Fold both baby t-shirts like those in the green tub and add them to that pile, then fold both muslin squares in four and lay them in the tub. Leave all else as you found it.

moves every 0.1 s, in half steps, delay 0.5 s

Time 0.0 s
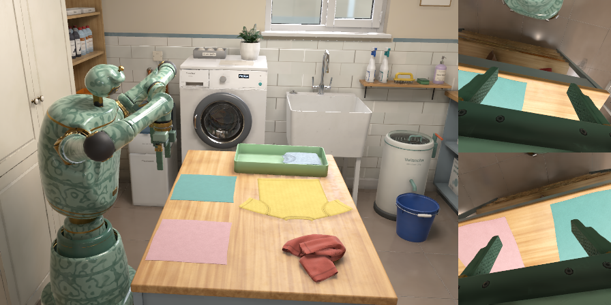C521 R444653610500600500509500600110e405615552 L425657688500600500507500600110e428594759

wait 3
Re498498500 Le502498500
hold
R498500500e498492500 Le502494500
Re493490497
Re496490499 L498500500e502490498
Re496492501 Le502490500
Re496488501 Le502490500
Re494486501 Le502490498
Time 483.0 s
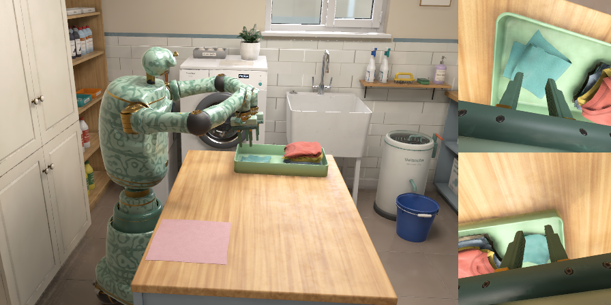C521 R523663684510599503401510507032e475618625 L531673729506600493600493493037e493617796

L497538508504518500500
L496532506504516500500
L498522504504512500500
L498512502
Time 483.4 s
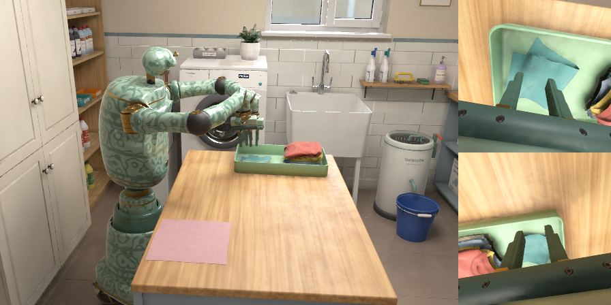C521 R523663684510599503401510507032e475618625 L531682731501600496598498479037e494623795

hold
hold
L500498500
L500500500
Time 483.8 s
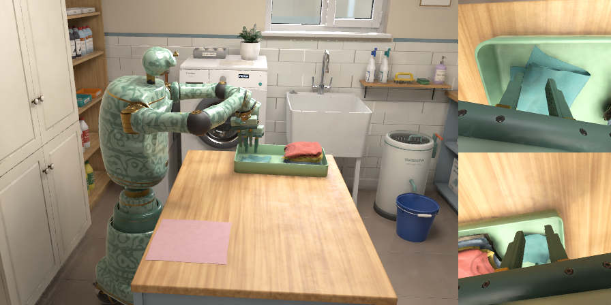C521 R523663684510599503401510507032e475618625 L530690733500600499594500466037e494627795

L498504498
L496510498
L496514500
L496514500
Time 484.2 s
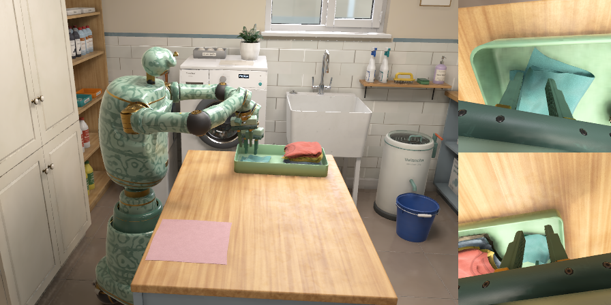C521 R523663684510599503401510507032e475618625 L530691733500600500594500465037e494628795

L498512500
L498510500
L498506500
hold
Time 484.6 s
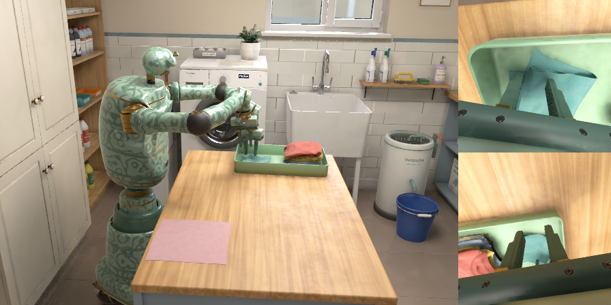C521 R523663684510599503401510507032e475618625 L530693733500600500594500465037e494629795

hold
hold
L500500500500500500490
hold
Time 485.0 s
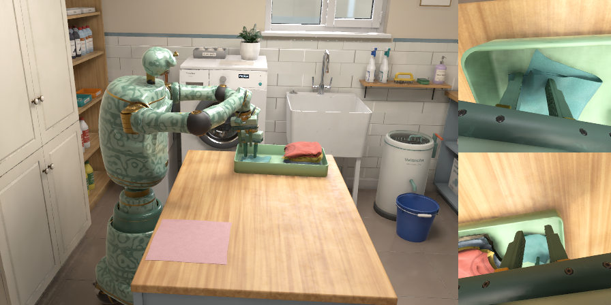C521 R523663684510599503401510507032e475618625 L530695733500600500594500465037e494630795

hold
hold
hold
hold
hold
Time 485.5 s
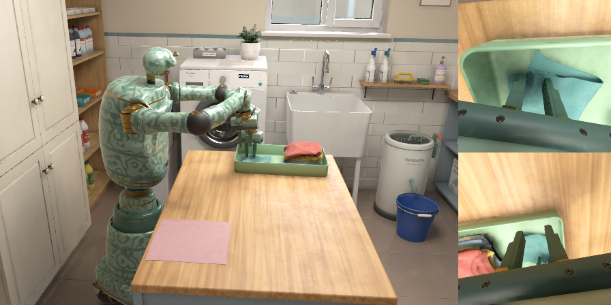C521 R523663684510599503401510507032e475618625 L530696733500600500594500465027e494630795

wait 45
L498498500500500500490
hold
L500498500500500500497
hold
hold
hold
hold
hold
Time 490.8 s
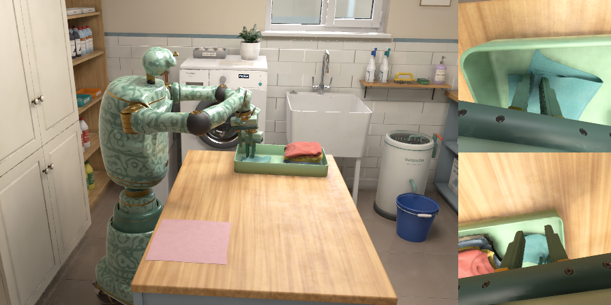C521 R523663684510599503401510507032e475618625 L530695733500600500594500465015e494630795

L498500500500500500493
L498500500500500500493
L498498500500500500495
hold
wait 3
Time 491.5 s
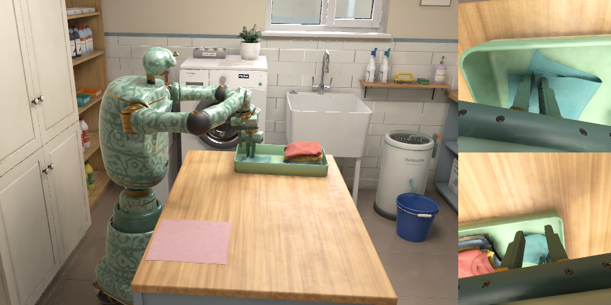C521 R523663684510599503401510507032e475618625 L530696733500600500594500465006e494630795

hold
L496492502
L494486502
hold
L498496500
hold
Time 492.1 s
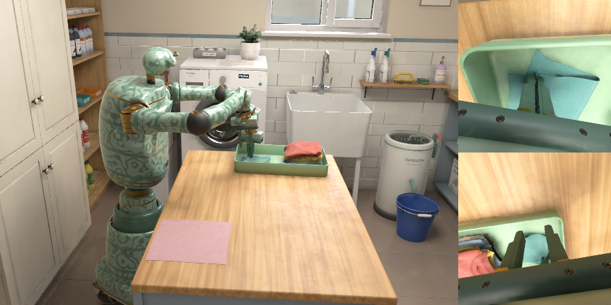C521 R523663684510599503401510507032e475618625 L530695733500600500594500465003e494630795

hold
L494496502
L490496505
L488496507
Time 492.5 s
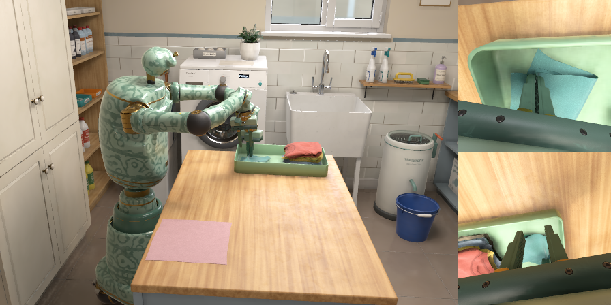C521 R523663684510599503401510507032e475618625 L529694733500600500594500465003e494629796

L485496507
L483500507
L485504507
L486504505
L490504503
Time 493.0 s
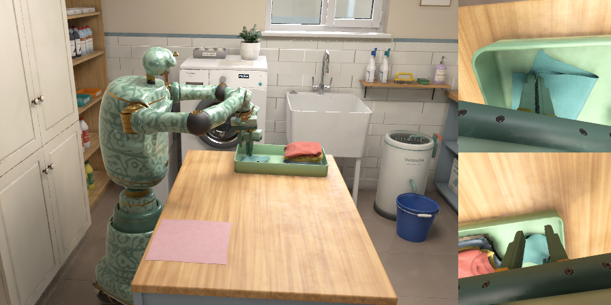C521 R523663684510599503401510507032e475618625 L528693734500600500594500465003e494629797

hold
L498500502
hold
hold
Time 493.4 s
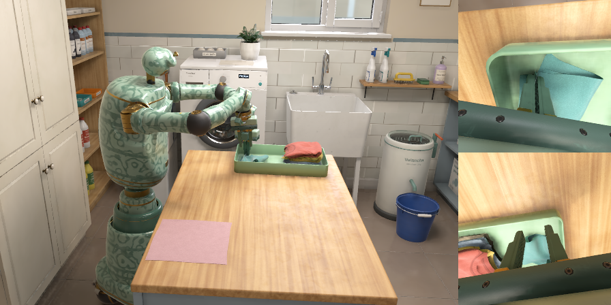C521 R523663684510599503401510507032e475618625 L525694735500600500594500465003e493629800

L502498498500500500514
L504498498
hold
L500498500
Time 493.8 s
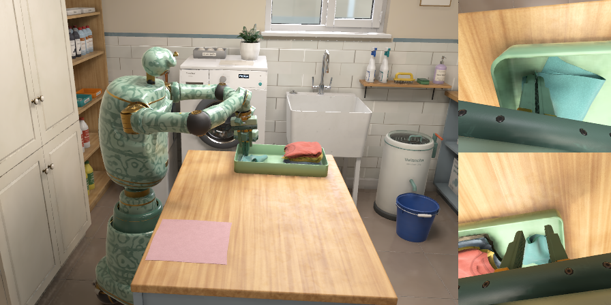C521 R523663684510599503401510507032e475618625 L524694736500600500594500465003e493629800

hold
hold
hold
hold
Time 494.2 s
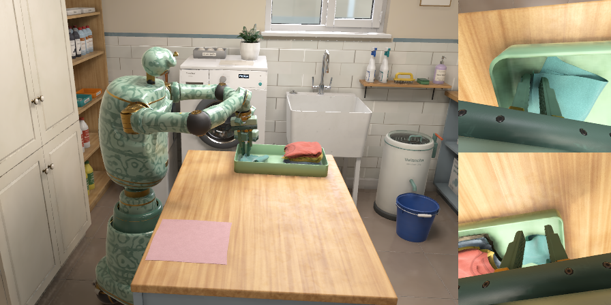C521 R523663684510599503401510507032e475618625 L524694735500600500594500465017e493629800

L498488500500500500514
L500474500
L502464496
L507458491
L517460485
L526470478
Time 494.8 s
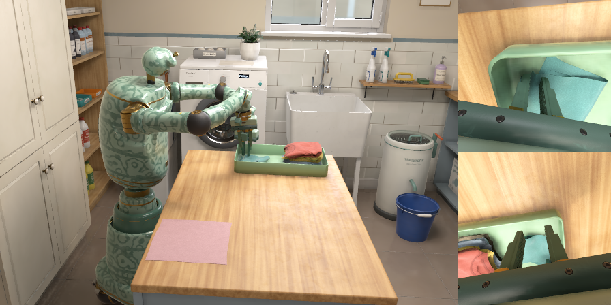C521 R523663684510599503401510507032e475618625 L525693735500600500594500465019e493628800

L530484470
L528496468
L524500472
L516500479
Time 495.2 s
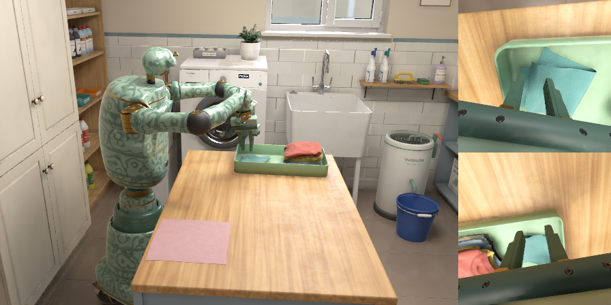C521 R523663684511599503401510507032e475618625 L528684733500600500594500465031e494624797

L507498487
L502498496
hold
hold
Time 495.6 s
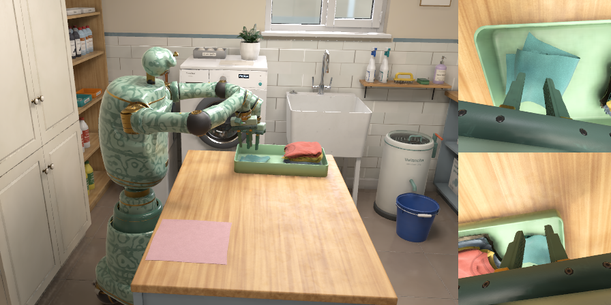C521 R523663684510599503401510507032e475618625 L533683727499600500594501465031e495624788

L500508498500500500520
L500518496
L500526494
L498534494
L498538496
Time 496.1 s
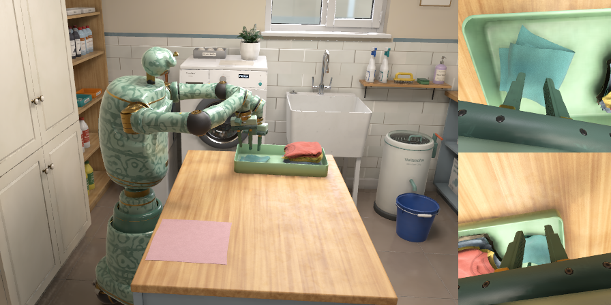C521 R523663684511599503401510507032e475618625 L534683725500600500594500465031e495624786

L500536498
L500530500
L498520500
L498510500
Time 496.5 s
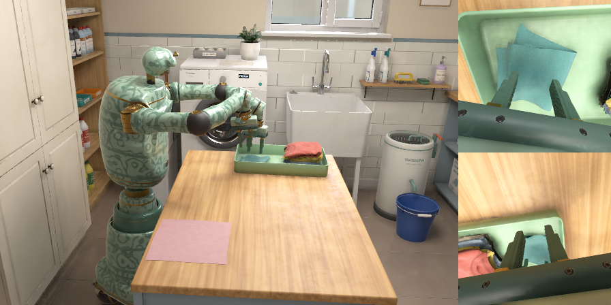C521 R523663684510599503401510507032e475618625 L534688724500600500594500465051e495628784

hold
hold
L502500500500496500500
L504500502500492500500
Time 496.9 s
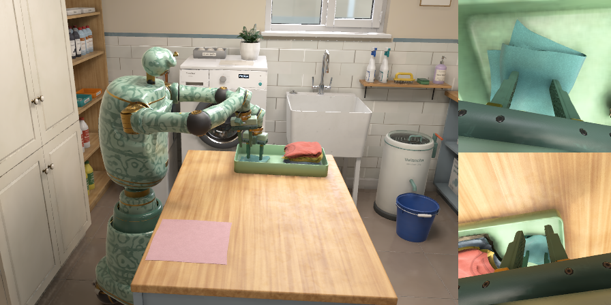C521 R523663684510599503401510507032e475618625 L534695724500600500594500465051e495632784

L504500504500488498500
L502498506500484498500
L501498510500484500500
L501500512500484500500
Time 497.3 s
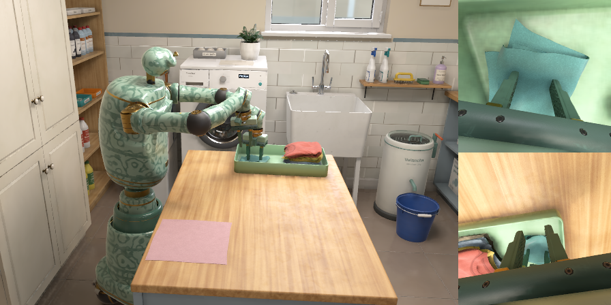C521 R523663684511599503401510507032e475618625 L534696724500600500594500465051e495632783

L499500514500482500500
L495500516500484500500
L493500515500488500500
L493500511500490500500
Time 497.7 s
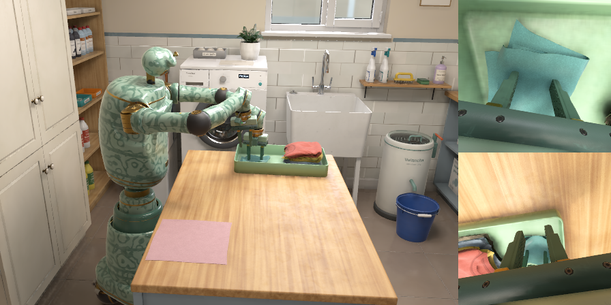C521 R523663684510599503401510507032e475618625 L535696725500600500597500475050e495631784

L494500506
hold
hold
L500500500
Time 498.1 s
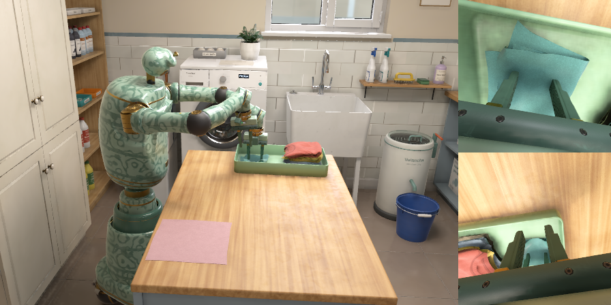C521 R523663684510599503401510507032e475618625 L535696728500600500599500487050e495630788

hold
hold
L496500506
L493500511
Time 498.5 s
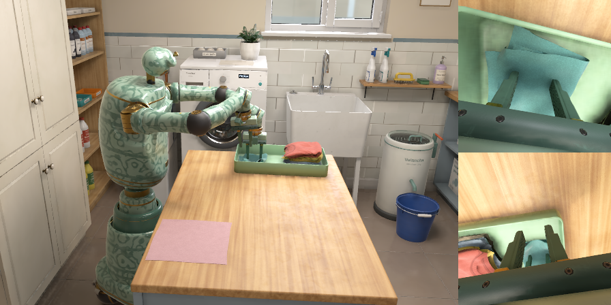C521 R523663684510599503401510507032e475618625 L534696729500600500600500490051e495630789

L493498515
L493498513e499492514
L494500506e499492508
hold
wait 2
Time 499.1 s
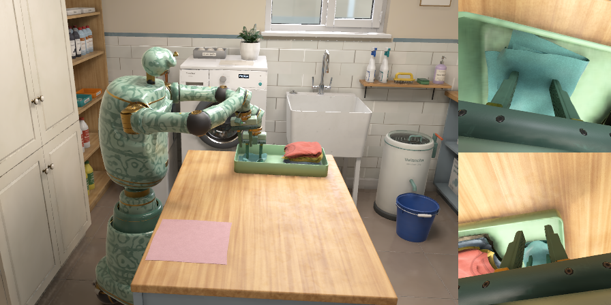C521 R523663684510599503401510507032e475618625 L533696731500600500600500490050e495630791

hold
hold
L500500502
hold
